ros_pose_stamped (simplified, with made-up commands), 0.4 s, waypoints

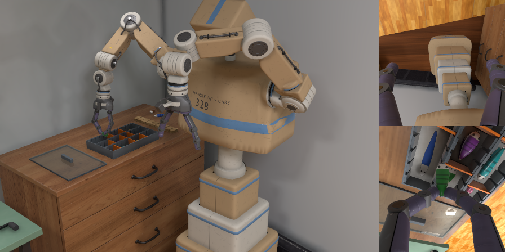R 193 -541 86, 16 6 -99, -35 94 0, 6, tips 0 -12 146, 0 11 147. L 401 81 294, 0 0 -100, 0 -100 0, 126, tips 0 75 146, 0 -74 147. Base. Camera 1351 921 856, -71 -59 -38, -64 77 0
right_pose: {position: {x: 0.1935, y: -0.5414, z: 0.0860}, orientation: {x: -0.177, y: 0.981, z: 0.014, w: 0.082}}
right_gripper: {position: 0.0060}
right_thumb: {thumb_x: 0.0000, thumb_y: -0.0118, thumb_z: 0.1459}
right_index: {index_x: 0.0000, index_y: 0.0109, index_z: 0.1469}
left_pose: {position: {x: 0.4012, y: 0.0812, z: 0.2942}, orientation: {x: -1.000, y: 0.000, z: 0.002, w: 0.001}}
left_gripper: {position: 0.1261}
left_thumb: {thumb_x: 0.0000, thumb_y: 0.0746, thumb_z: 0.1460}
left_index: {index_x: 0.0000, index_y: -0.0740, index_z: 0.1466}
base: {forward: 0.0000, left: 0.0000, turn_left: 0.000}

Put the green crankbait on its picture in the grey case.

right_pose: {position: {x: 0.2035, y: -0.5202, z: 0.0809}, orientation: {x: -0.003, y: 0.992, z: 0.003, w: 0.128}}
right_gripper: {position: 0.0000}
right_thumb: {thumb_x: 0.0000, thumb_y: -0.0078, thumb_z: 0.1445}
right_index: {index_x: 0.0000, index_y: 0.0052, index_z: 0.1448}
left_pose: {position: {x: 0.4011, y: 0.0812, z: 0.2943}, orientation: {x: -1.000, y: 0.000, z: 0.001, w: 0.001}}
base: {forward: -0.0002, left: 0.0000, turn_left: 0.000}
